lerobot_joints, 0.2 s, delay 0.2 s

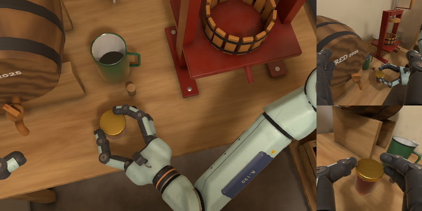R joints 8 93 34 120 20 -102 49, 565 179 103, 84 49 -24, 53 -83 17, 52, tips 0 -37 176, 15 32 177, -15 43 178. L joints 44 13 -2 117 41 85 -68, 525 376 400, 62 -73 -28, -74 -67 11, 152, tips 0 92 177, 15 -91 178, -15 -91 178. Torso joints 480. Camera 333 124 939, 29 -7 -95, -23 -97 0
{"right_j1.pos": 7.6, "right_j2.pos": 92.8, "right_j3.pos": 34.1, "right_j4.pos": 119.5, "right_j5.pos": 20.0, "right_j6.pos": -102.1, "right_j7.pos": 48.9, "right_grip.pos": 34, "right_thumb_x.pos": 0.0, "right_thumb_y.pos": -37.2, "right_thumb_z.pos": 176.2, "right_index_x.pos": 15.2, "right_index_y.pos": 31.5, "right_index_z.pos": 177.1, "right_middle_x.pos": -15.2, "right_middle_y.pos": 43.3, "right_middle_z.pos": 178.1, "left_j1.pos": 44.4, "left_j2.pos": 12.8, "left_j3.pos": -2.4, "left_j4.pos": 116.6, "left_j5.pos": 40.7, "left_j6.pos": 84.8, "left_j7.pos": -68.2, "left_grip.pos": 100, "left_thumb_x.pos": 0.0, "left_thumb_y.pos": 92.1, "left_thumb_z.pos": 176.6, "left_index_x.pos": 15.2, "left_index_y.pos": -90.6, "left_index_z.pos": 178.0, "left_middle_x.pos": -15.2, "left_middle_y.pos": -90.6, "left_middle_z.pos": 178.0, "t1.pos": 480.2}

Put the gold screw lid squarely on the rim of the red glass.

{"right_j1.pos": 7.6, "right_j2.pos": 93.7, "right_j3.pos": 33.3, "right_j4.pos": 118.6, "right_j5.pos": 19.1, "right_j6.pos": -101.8, "right_j7.pos": 49.2, "right_grip.pos": 25, "right_thumb_x.pos": 0.0, "right_thumb_y.pos": -30.1, "right_thumb_z.pos": 174.5, "right_index_x.pos": 15.2, "right_index_y.pos": 31.8, "right_index_z.pos": 177.1, "right_middle_x.pos": -15.2, "right_middle_y.pos": 33.2, "right_middle_z.pos": 177.0, "left_j1.pos": 44.4, "left_j2.pos": 12.8, "left_j3.pos": -2.4, "left_j4.pos": 116.6, "left_j5.pos": 40.7, "left_j6.pos": 84.8, "left_j7.pos": -68.2, "left_grip.pos": 100, "left_thumb_x.pos": 0.0, "left_thumb_y.pos": 92.1, "left_thumb_z.pos": 176.5, "left_index_x.pos": 15.2, "left_index_y.pos": -90.7, "left_index_z.pos": 178.0, "left_middle_x.pos": -15.2, "left_middle_y.pos": -90.7, "left_middle_z.pos": 178.0, "t1.pos": 480.2}
